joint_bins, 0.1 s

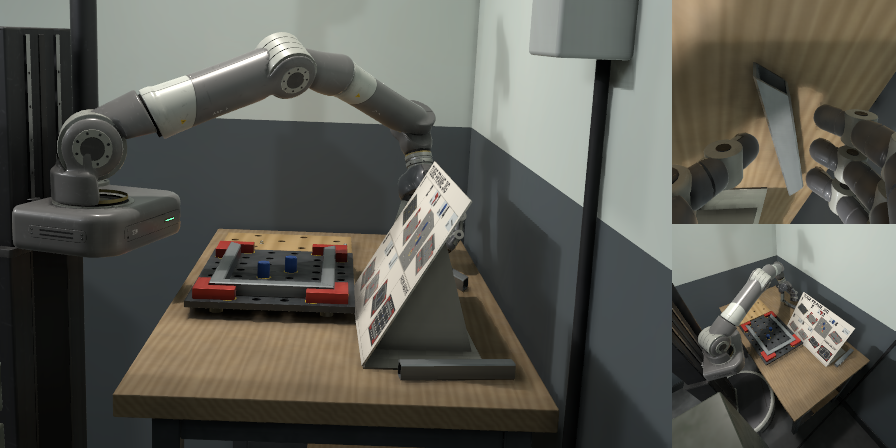R joints -34 62 34 59 -83 92 19, 601 467 45, 29 -30 -91, 88 46 13, 42, tips 0 -33 175, 30 33 178, 0 32 178, -30 32 178. Torso joints 719. Base. Camera 1007 -1409 483, -31 93 -21, 95 33 4

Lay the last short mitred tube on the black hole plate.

138 126 135 131 135 122 119 72 128 128 128 128 128 128 128 128 128 128 128 128 128 128 128 128
